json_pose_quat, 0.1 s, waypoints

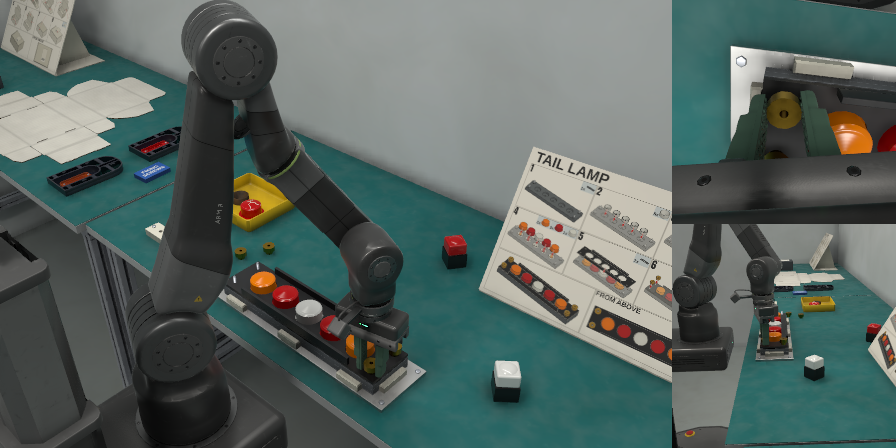R 308 -186 56, 0 0 -100, -20 98 0, 25. Base. Camera -335 -735 902, 60 58 -55, 69 -73 -2
{"arm": {"position": [0.308, -0.186, 0.056], "rotation": [0.000, -0.100, 0.995, 0.001], "gripper": 0.025}, "base": [0.000, 0.000, 0.000]}

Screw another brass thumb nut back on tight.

{"arm": {"position": [0.308, -0.185, 0.057], "rotation": [0.000, 0.087, 0.996, 0.001], "gripper": 0.035}}
